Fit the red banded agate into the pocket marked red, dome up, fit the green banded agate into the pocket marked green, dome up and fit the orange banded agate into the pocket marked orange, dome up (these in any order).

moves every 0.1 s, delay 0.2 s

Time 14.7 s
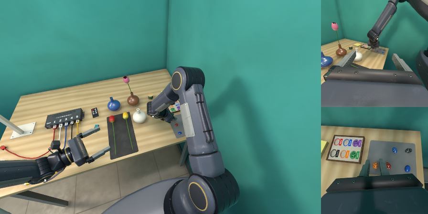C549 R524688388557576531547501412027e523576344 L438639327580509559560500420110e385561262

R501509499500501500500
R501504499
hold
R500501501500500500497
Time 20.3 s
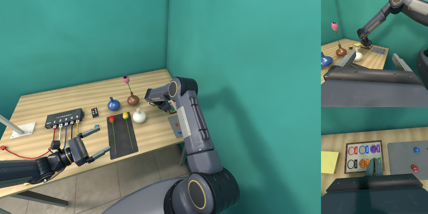C549 R523689408561577520532500405004e522591350 L438639327580510559560500420110e385561262

R501501499
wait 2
R501495499
R501488497500499500510
R502482490500494500500
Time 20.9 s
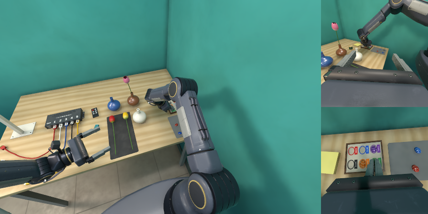C549 R523690409561577520532500405004e522591350 L438639327580509559560500420110e385561262

R504481481500490500519
R506486471500487499500
R506492466501485499516
R506497463500484500500
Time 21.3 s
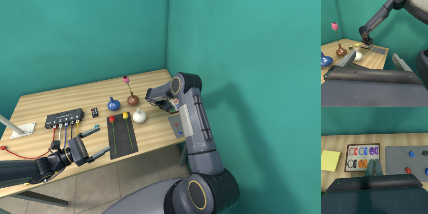C549 R524683403559576527541500409018e525579346 L438639327580509559560500420110e385561262

R506500462500485500500
R506505463500485500500
R506508464500485500500
R505510472499488500500
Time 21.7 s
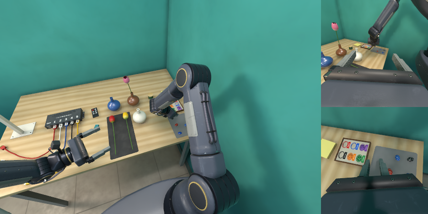C549 R526682388552576540561500420027e526569340 L438639327580509559560500420110e385561262

R502511483500492500500
R502508492500495500500
R501503497
hold
